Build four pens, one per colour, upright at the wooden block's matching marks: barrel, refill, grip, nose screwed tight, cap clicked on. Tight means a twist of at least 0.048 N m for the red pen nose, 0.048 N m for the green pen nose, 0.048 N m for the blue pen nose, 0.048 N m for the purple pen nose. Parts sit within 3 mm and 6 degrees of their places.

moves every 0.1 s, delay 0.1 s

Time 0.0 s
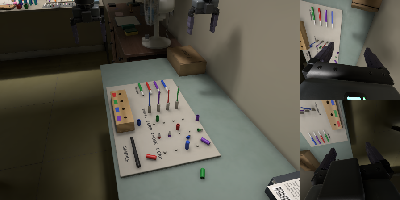C537 R438584459500600500403500475094e379538528 L552583483500600500597500525094e499537556

hold
B501499502
B503495508
B506489516
B510484524
B514479531
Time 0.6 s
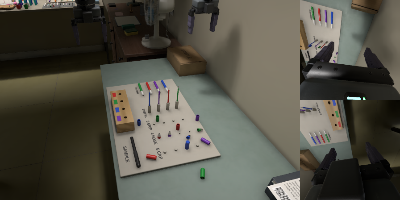C537 R439584458500600500404500471094e379538525 L553583485500600500596500528094e497537556

B517475538
B519471545
B522467552
B525463558
B528459563
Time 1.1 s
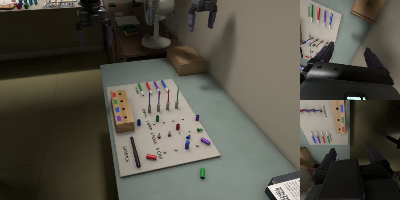C537 R447584448500600500411500455094e375538506 L554583495500600500590500544094e488537555

B530456567
B532454571
B534453575
B535451578
B536450579
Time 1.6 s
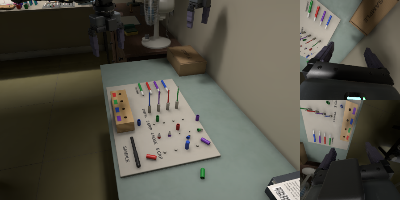C537 R462584436500600500426500433094e377538473 L552583510500600500574500567094e472537550

B536449580
B537449581
B537449581
B536450579
B534451577
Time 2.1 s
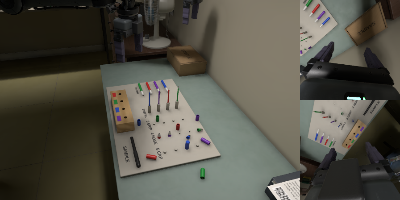C537 R482584427500600500450500413094e390538436 L545583525500600500550500587094e457537539

B533452574
B532454571
B530457567
B528460563
B525464557
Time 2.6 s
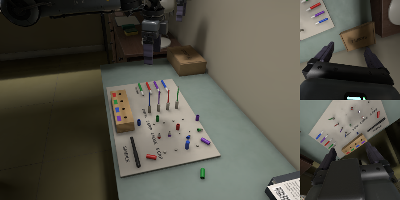C537 R501584425500600500476500403094e411538408 L535583536500600500524500597094e446537526

B522467551
B519471544
B516476538
B513480531
B510485523
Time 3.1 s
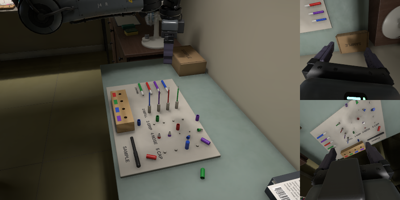C537 R514584427500600500494500400094e429538393 L527583543500600500507500600094e442537515

B506490515
B503495508
hold
B500499501
B501498502
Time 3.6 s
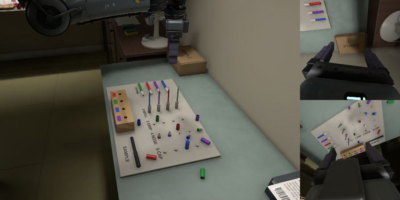C537 R517584428500600500498500400094e435538390 L525583544500600500502500600094e441537513

B502497503
B502497505
B502496506
B503495507
B503495508
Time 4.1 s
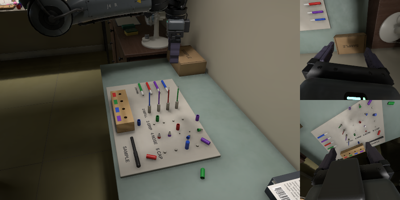C537 R518584428500600500500500400094e436538389 L524583544500600500501500600094e440537512

B504494509
B504494510
B504493510
B505493511
B505492512
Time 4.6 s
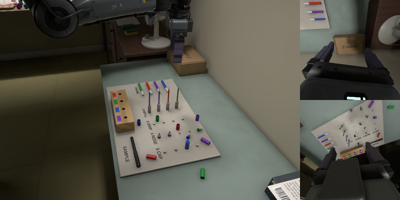C537 R520584429500600500503500400094e440538387 L522583545500600500497500600094e440537510

B505492512
B505491513
B505491513
B506491513
B506491513
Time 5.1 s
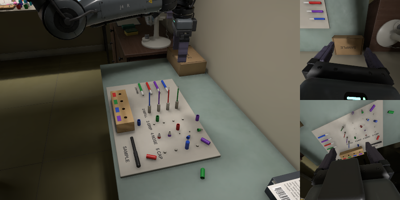C537 R524584430500600500508500400094e445538384 L520583546500600500492500600094e439537507

B506491514
B505492514
B505492513
B505491513
B505491512
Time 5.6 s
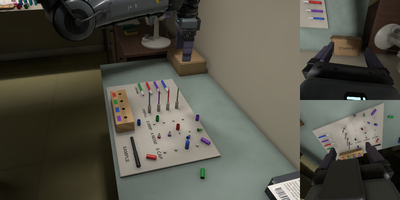C537 R527584431500600500513500401094e451538382 L517583548500600500487500599094e439537504

B505492512
B505493512
B505493511
B504493510
B504494509
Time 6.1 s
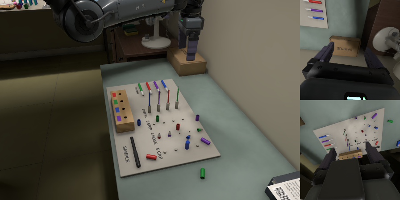C537 R530584433500600500518500402094e457538380 L515583548500600500482500598094e438537501

B503495508
B503495507
B503495506
B502496505
B501498505
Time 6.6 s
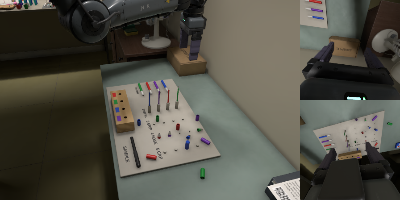C537 R532584433500600500521500402094e460538378 L514583548500600500480500598094e438537499

B501498504
hold
hold
hold
hold
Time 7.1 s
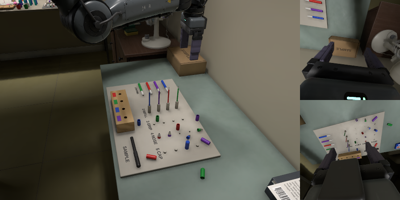C537 R532584434500600500522500402094e461538378 L513583549500600500479500598094e438537498

hold
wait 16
R500504500e500504500 L500504500e500504500
R500511500e500511500 L500511500e500511500
R500519500e500518500 L500519500e500518500
R500524500e500521500 L500524500e500521500
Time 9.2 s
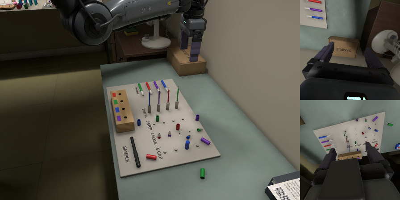C537 R532587434500600500522500402094e461540378 L513585549500600500479500598094e438539498

R500526500e500521500 L500526500e500521499
R500523500e500520500 L500523500e500520499
R500519500e500520500 L500519500e500520500
R500518500e500520500 L500518500e500520500
R500519500e500520500 L500519500e500520500
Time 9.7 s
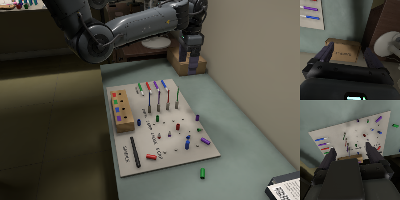C537 R532600434500600500522500402094e461551378 L513598549500600500479500598094e438550498

R500520500e500520500 L500520500e500520500
R500519500e500520500 L500519500e500520500
R500514500e500520500 L500514500e500520501
R500507500e500513500 L500507500e500513501
L500501500
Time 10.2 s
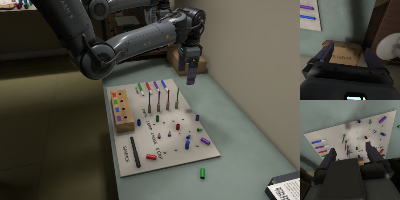C537 R532610434500600500522500402094e461563378 L513608549500600500479500598094e438562498

hold
R500500500
hold
hold
L500501499501504500500
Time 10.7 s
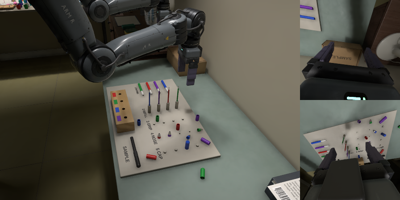C537 R532610434500600500522500402094e461564378 L513608549500600500479500598094e438563498

L499503496502510500500
L498509484503518502500
L496517470505526503500
L495523459507529504500
L494526452508528504460
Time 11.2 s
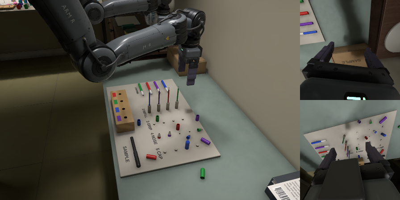C537 R532610434500600500522500402094e461564378 L512614539498600507511493599094e433564496

L495526448507527505460
L495527447506526506460
L495526447506525507500
L494525447506525507500
L494524447506525508460
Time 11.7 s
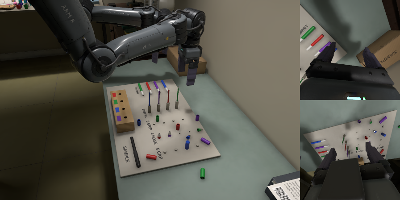C537 R532610434500600500522500402094e461564378 L509628510494597523560485579079e423566499

L495524446505526510460
L495526450505528511470
L496527455505529512500
L496525471503524511500
L499522486501517508500
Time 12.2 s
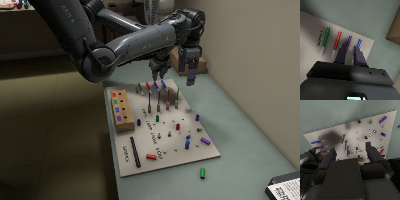C537 R532610434500600500522500402094e461564378 L507643483490592538593495536027e433564499

L500515496500509504500
L500508499
L500503499
hold
L500500500500500500500
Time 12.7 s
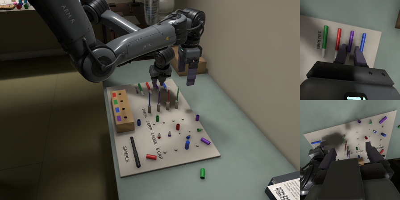C537 R532610434500600500522500402094e461564378 L506649481490591539597500525027e438563497

L500500500
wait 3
L500502500
L500505500
L500509501
L500511501
L500509501
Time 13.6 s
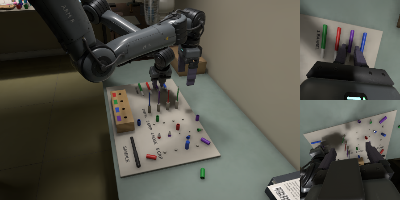C537 R532610434500600500522500402094e461564378 L506651482490591539597500525027e439563496

L500505500500500500473
hold
hold
hold
hold
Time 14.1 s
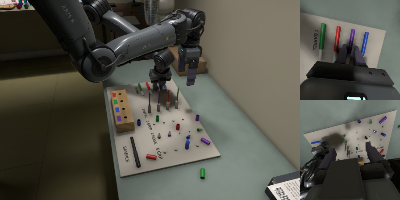C537 R532610434500600500522500402094e461564378 L506653482490591540597500525016e440563496

hold
hold
L500496500
L499490499499500499500
L496481491493498493500
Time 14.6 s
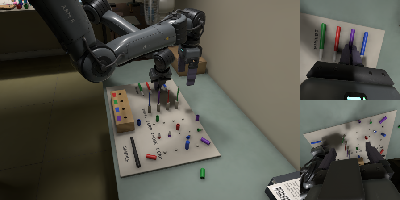C537 R532610434500600500522500402094e461564378 L506652481490591539597500525011e439563496

L492474480487496487500
L484476466481494482500
L479480454477492479500
L475483448475492479500
L475483447474492481500e442495502
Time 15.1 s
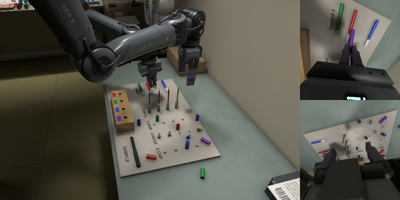C537 R532610434500600500522500402094e461564378 L499640464517598509590481538011e416566501

L475482446473493483500
L474482445473494484500
L474481447472494484500
L473479448471494485500
L473479448470495487500
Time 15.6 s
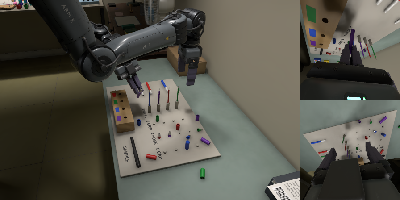C537 R532610434500600500522500402094e461563378 L485630435548581466577480560011e387561500

L475480450470496488500
L479488459471498489500
L484498470474499490500
L491507484484500494500
L498511494494500498500
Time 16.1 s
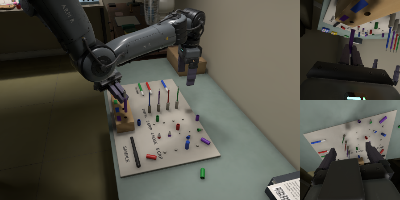C537 R532610434500600500522500402094e461563378 L473624413564543436571499570011e375557496

L501509499
L500505500
hold
hold
hold
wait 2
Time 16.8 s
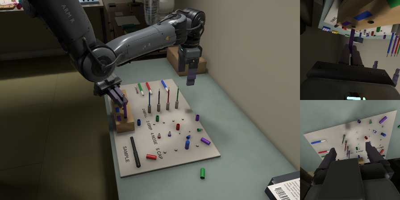C537 R532610434500600500522500402094e461563378 L473627412564541435571500571011e377558495

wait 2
L500502500
L500503500
L500503500
L500504500
L500505500
L500506500
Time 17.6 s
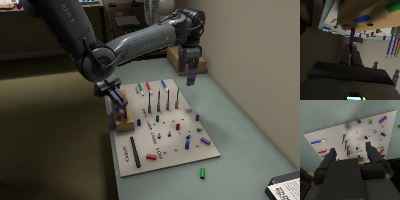C537 R532610434500600500522500402094e461563378 L473629412564541435571500571011e377558495

L500508500
L500512500
L500515500
L500515500
L500512500
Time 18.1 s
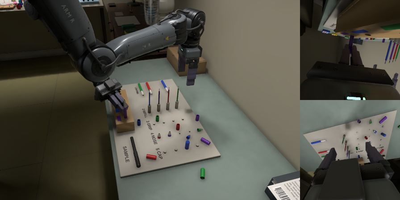C537 R532610434500600500522500402094e461563378 L473634412564541435571500571011e380560493

L500509500
L499506500
L499504500
hold
hold
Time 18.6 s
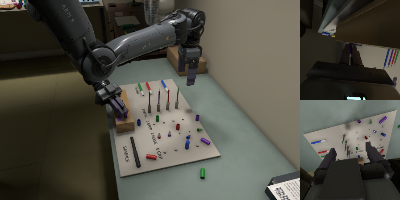C537 R532610434500600500522500402094e461563378 L473639412564541435571500571011e382561492

L500500500500500500512
hold
hold
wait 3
L500500501
L498498503
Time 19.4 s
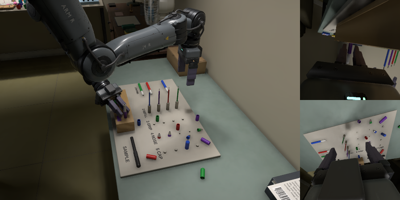C537 R532610434500600500522500402094e461563378 L473639412564541435571500571023e382561492

L496495507501500501500
L497492517508501503500
L502490529515502505500
L516494539521503508500
L530499545525504511504
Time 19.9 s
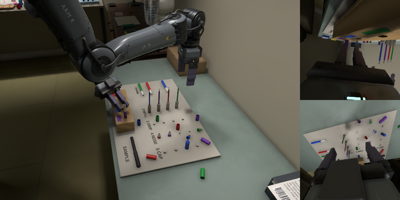C537 R532610434500600500522500402094e461563378 L472636420561551440572495569023e378558498

L538501546525506511500
L538503546524506511500
L536505547523506512500
L535505546522507513500
L536505547522507513500
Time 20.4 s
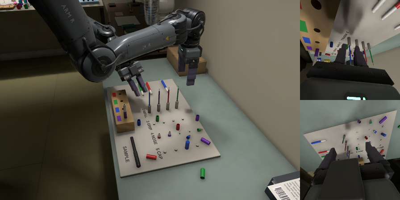C537 R532610434500600500522500402094e461563378 L490636445541584466581482555027e395561507

L536505547521507514500e552509488
L534506548521508515500e555507482
L532509547521509516500
L529514544520509517500
L524517537518508517500
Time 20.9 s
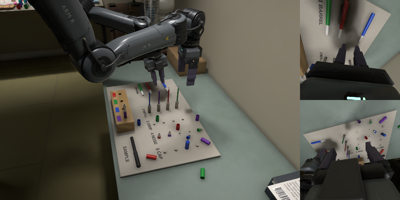C537 R532610434500600500522500402094e461564378 L510640472514599500593487536027e425565503

L514519523513506513500
L505518510507503507500
L499513504503501503500
L499506501
L500502499
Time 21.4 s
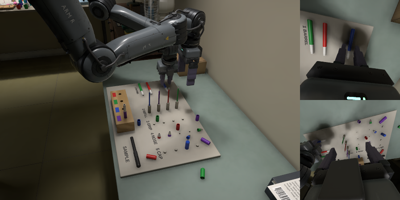C537 R532610434500600500522500402094e461564378 L516649484494598520597500525027e446560500

L500501499
hold
hold
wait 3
L500502500
L500505501
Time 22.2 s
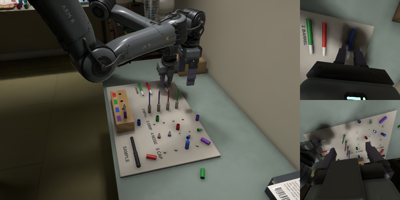C537 R532610434500600500522500402094e461564378 L516649484495598520597500525027e446560500

L500508501
L500511500
L501509500
L501505500500501500473
hold
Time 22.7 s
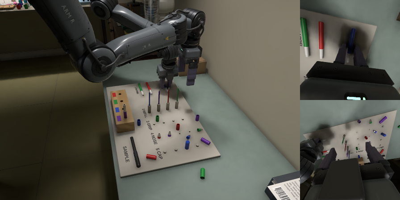C537 R532610434500600500522500402094e461564378 L517654484495598520597500525027e448559500

hold
hold
hold
hold
L500499500
L500496500
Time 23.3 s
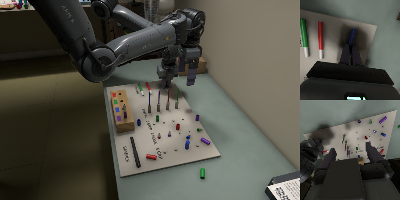C537 R532610434500600500522500402094e461564378 L517654484495598520597500525011e448559500

L499490499500499498500
L496481495500494492500
L492475489499488484500
L484477479498484477500
L478481470495482473500
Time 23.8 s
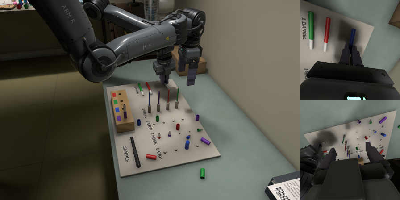C537 R532610434500600500522500402094e461564378 L514645481509598520592484537011e438561504

L476485467493483475500
L478489471492486479500
L480490473492488481500
L480491475492489483500
L479492476492490484500
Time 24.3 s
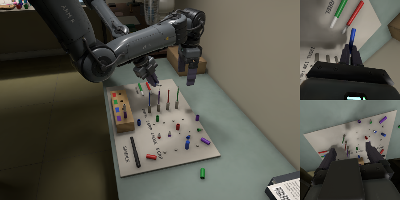C537 R532610434500600500522500402094e461564378 L502637464545588515564457564011e430555523

L479491476491490483500
L479490475490490483500
L478489474489490483500e517512465
L478489473488490482500e494521459
L478489474488491483500e460527465
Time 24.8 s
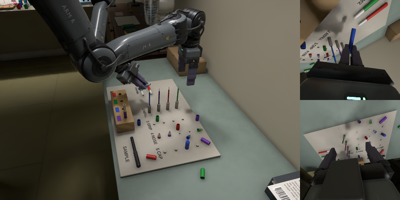C537 R532610434500600500522500402094e461564378 L491631450568572510536455582011e443554517

L479489477489493484500e440525474
L480489480489493485500e441518478
L481488478487494484500e446512477
L476486472482494480500e444508472
L472486468478494477500e444505465
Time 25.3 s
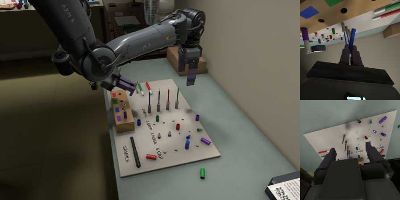C537 R532610434500600500522500402094e461563378 L480625436587549505511470595011e417565501

L475494472477496478500e451501463
L482503480480498481500e463498464
L491510490488499489500e477497472
L497513497e487497483
L500509500e492498492
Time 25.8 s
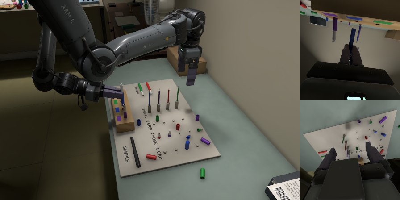C537 R532610434500600500522500402094e461564378 L470625425598521500500500600011e395566482

L500504501e495499497
L500502500
hold
hold
hold
hold
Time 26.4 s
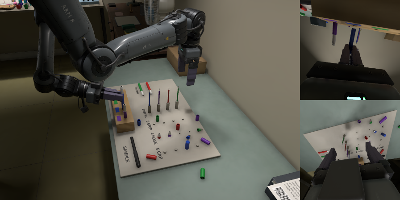C537 R532610434500600500522500402094e461563378 L470627425598521500500500600011e392565480

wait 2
L500501500
L500502501e496499498
L500503501e494498497
L500504500e495498497
L500505500e496499496
L500506500e496499495
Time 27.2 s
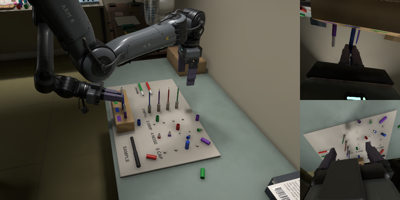C537 R532610434500600500522500402094e461563378 L471629426598521500500500600011e391565479

L500509500e497499492
L500512500e499499489
L500514500e502499487
L500515500
L500513500
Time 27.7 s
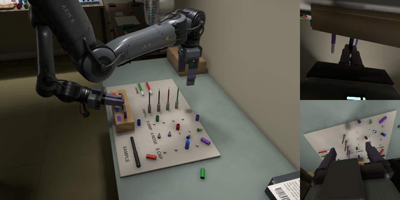C537 R532610434500600500522500402094e461564378 L470635426598521500500500600011e390564473

L500510500
L500506500
L500503500
hold
hold
